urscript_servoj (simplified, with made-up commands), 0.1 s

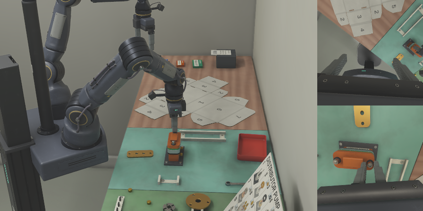R joints 38 29 41 113 -49 56 -124, 412 -265 971, 0 1 -100, 41 91 0, 18. L joints -36 28 -1 71 -16 93 36, 445 31 1232, 0 0 -100, 0 -100 0, 110. Torso joints 579. Base. Camera -436 -1711 1911, 42 79 -45, 87 -49 -3
right: servoj([0.6684, 0.5129, 0.7085, 1.9636, -0.8528, 0.9687, -2.1715])
right: rq_move(214)
left: servoj([-0.6319, 0.4955, -0.0244, 1.2353, -0.2749, 1.6150, 0.6251])
left: rq_move(0)
set_torso([0.579])
set_base([0.000, 0.000, 0.0000])

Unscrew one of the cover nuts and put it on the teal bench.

right: servoj([0.5825, 0.4825, 0.5997, 1.9666, -0.8048, 0.9313, -1.6989])
set_base([0.000, 0.000, 0.0002])
